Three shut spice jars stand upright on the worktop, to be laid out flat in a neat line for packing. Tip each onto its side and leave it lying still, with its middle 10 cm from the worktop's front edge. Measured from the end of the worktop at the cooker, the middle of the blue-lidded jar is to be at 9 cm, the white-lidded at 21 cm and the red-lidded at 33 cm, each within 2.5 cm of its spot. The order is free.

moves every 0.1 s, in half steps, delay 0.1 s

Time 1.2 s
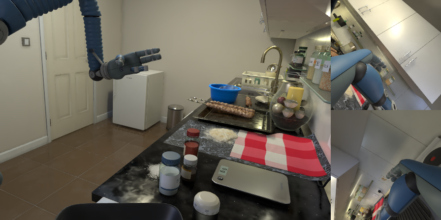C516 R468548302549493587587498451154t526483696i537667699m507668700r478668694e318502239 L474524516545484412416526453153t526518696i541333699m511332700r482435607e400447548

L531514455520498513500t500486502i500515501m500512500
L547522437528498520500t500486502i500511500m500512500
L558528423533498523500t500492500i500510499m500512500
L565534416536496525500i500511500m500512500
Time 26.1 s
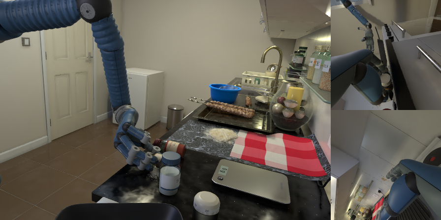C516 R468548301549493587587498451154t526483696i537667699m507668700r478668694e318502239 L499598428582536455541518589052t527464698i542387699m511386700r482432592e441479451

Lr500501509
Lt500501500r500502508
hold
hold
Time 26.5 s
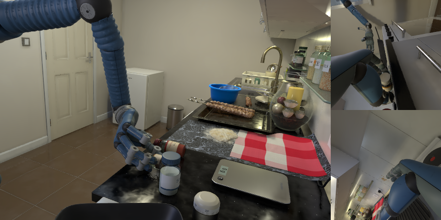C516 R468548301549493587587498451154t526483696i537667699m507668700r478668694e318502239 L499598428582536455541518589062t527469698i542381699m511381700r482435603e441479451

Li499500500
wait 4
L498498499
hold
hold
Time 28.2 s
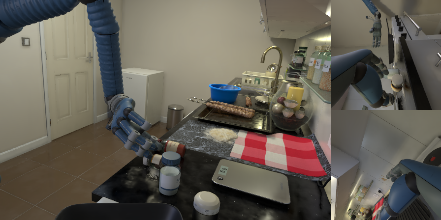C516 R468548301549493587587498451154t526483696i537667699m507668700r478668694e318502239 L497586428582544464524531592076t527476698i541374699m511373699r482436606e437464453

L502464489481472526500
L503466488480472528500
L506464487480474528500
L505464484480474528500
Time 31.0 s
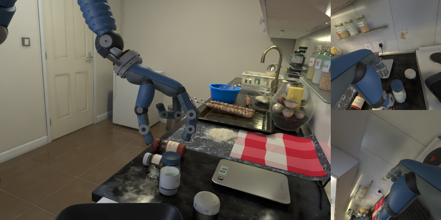C516 R468548301549493587587498451154t526483696i537667699m507668700r478668694e318502239 L508566405515595472401512489078t527477698i541373699m511373699r482436606e407420451

L504502500491482514500
L502502501495488508500
hold
hold
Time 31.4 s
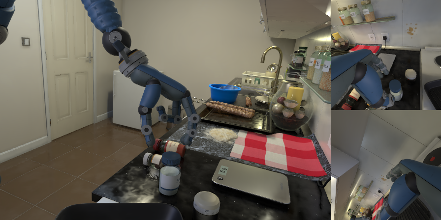C516 R468548301549493587587498451154t526483696i537667699m507668700r478668694e318502239 L509567403508594466403500476078t527477698i541373699m511373699r482436606e406421446

hold
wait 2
L500498504
L498498506
hold
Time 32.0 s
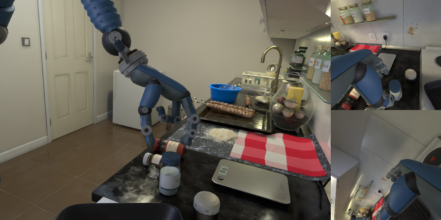C516 R468548301549493587587498451154t526483696i537667699m507668700r478668694e318502239 L509568403509594466403500476078t527477698i541373699m511373699r482436606e406421446

L498498506
hold
hold
L500506500t500497500
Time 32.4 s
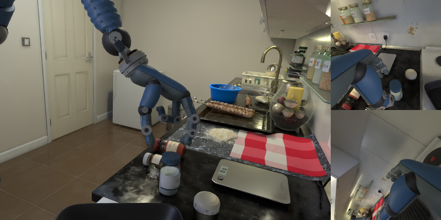C516 R468548301549493587587498451154t526483696i537667699m507668700r478668694e318502239 L509568404509594466403500476078t527477698i541373699m511373699r482436606e406421446

L500518496t500493500i500503500m500503500r500500498
L501540487t500497500i500501500m500501500r500500501
L504560479t500493500i500503500m500503500r500499498
L506572475t500499500i500501500m500501500r500500501
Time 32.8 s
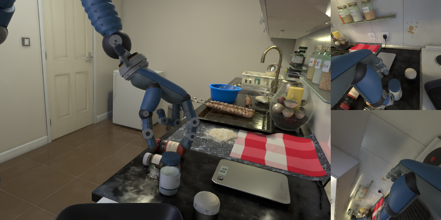C516 R468548301549493587587498451154t526483696i537667699m507668700r478668694e318502239 L509571402508594466403500476072t527472698i541375699m511375699r482436605e408423445

L506576475498498499500t500493499i500504500m500504499r500500498
L504568479t500503500i500502500m500501500r500500502
L502556482
L500536488498500499500
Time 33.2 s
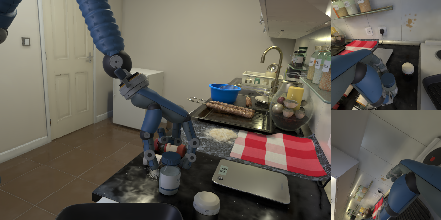C516 R468549301549493587587499451154t526483696i537667699m507668700r478668694e318502239 L510583398508594466403500476065t527468697i541377699m511377699r482435605e416433441

L500520496
Lt500501500
hold
hold
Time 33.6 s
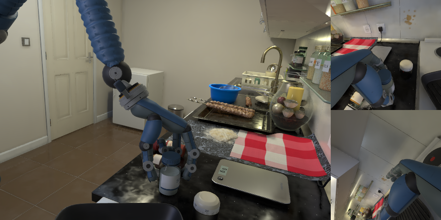C516 R468548301549493587587498451154t526483696i537667699m507668700r478668694e317502239 L511590395508594466403500475069t527473698i541378699m511377699r482435607e419437440

L499498502t500496500i500503500m500503500
Lt500488500i500511500m500511500
Li500511500m500511500
Lt500490500i500511500m500511500
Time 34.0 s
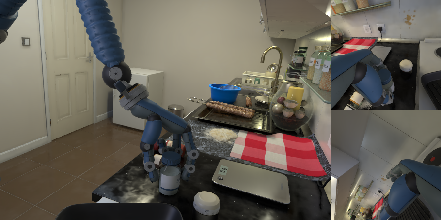C516 R468548301549493587587498451154t526483696i537667699m507668700r478668694e318502239 L511590395508594466403500476055t527466698i541385699m511384699r482435607e419437440

Lt500499500i500499500m500499500r500500499
Lt501490498i500502499m500503498r500500496
Lt501480495i499506498m500507497r500500495
Lt501479495i499509498m500509497r500500495
L500496504t501478495i499512498m500512497r500500495
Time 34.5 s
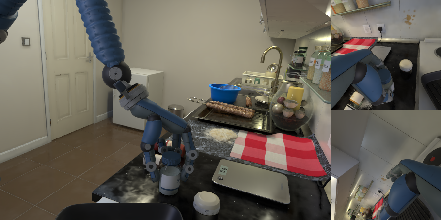C516 R468548301549493587587498451154t526483696i537667699m507668700r478668694e318502239 L511590395508594466403500475051t527463698i542387699m511386699r482435603e419437440

L497488505502502497500r500500495
L495478504504506493500r500499496
L492462505508512488500r500499496
L489452502510516485500r500499496
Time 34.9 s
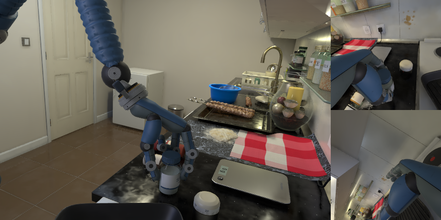C516 R468548301549493587587499451154t526483696i537667699m507668700r478668694e318502239 L511589395510594467403502477050t526463697i542388700m511386699r482435597e418437440

L490452505509514486500t502478495r500499496
L491462504506510490500
Lr500498497
L499490502
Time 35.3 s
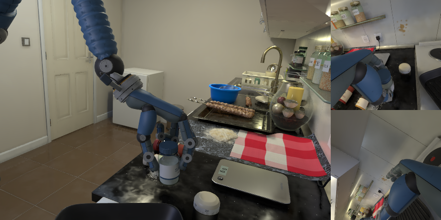C516 R468548301549493587587498451154t526483696i537667699m507668700r478668694e318502239 L510582396515594471402512485050t526463697i542388700m511386699r481433592e414432441

hold
L500496504499502502500
hold
hold
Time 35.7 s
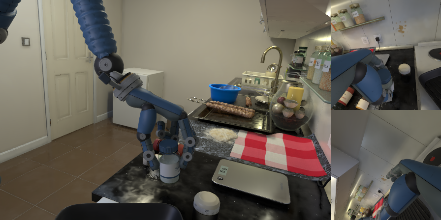C516 R468549301549493587587499451154t526483696i537667699m507668700r478668694e318502239 L510581396515595471402512487050t526463697i542388700m511386699r481432590e414431441

L496494502502502497500
L496492502504506493500
L493490500508512488500
L490488501511516483500t503478495m499512496r500499500
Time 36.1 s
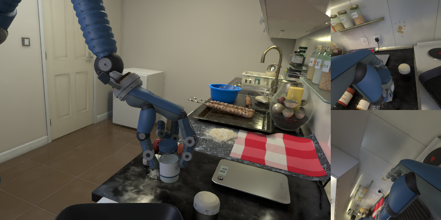C516 R468548301549493587587498451154t526483696i537667699m507668700r478668694e318502239 L509581396516595472402513489050t526463697i542388700m511386699r481432590e414431441

L486488503516522479500
L485488505518526476500
L483490504519528474500
L482492503519528474500
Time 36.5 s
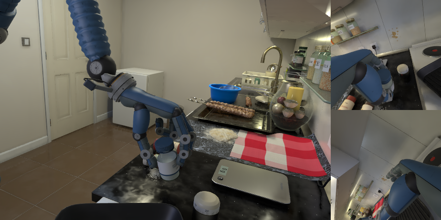C516 R468548301549493587587498451154t526483696i537667699m507668700r478668694e318502239 L508580396525594478404526503050t527463698i542388700m511386699r481431590e413431440

L480494502518528476500
L480496502518528476500
L479498503518528476500
L478500505519526474500
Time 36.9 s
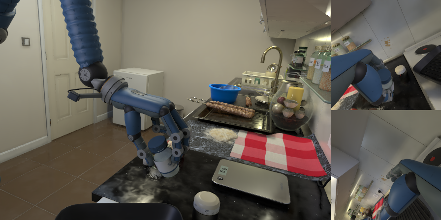C516 R468548301549493587587498451154t526483696i537667699m507668700r478668694e318502239 L505578396538591484412540524050t527463698i542388700m511386699r481431590e413432438

L477500507519526474500
L476502504519526474500
L477504507518528476500
L478506505518528476500
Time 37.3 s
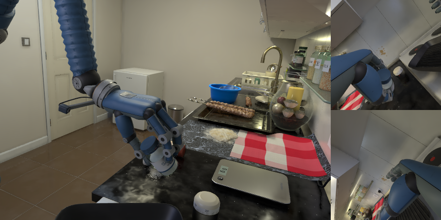C516 R468548301549493587587498451154t526483696i537667699m507668700r478668694e318502239 L502579397551585488426550544050t527463698i542388700m511386699r481431590e414436432

L477508509519528477500
L477510507521528475500
L477510507519526474500
L477512507519526474500
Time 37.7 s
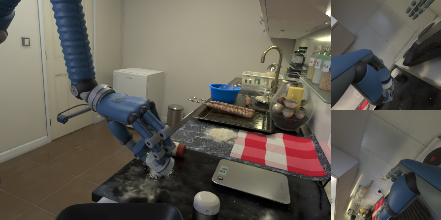C516 R468548301549493587587498451154t526483696i537667699m507668700r478668694e318502239 L499580397562578487445554563050t527463698i542388700m511386699r481431590e415441427

L477512507519526474500
L479512508519528474500
L479514508519528474500
L480514509519528474500e526550493
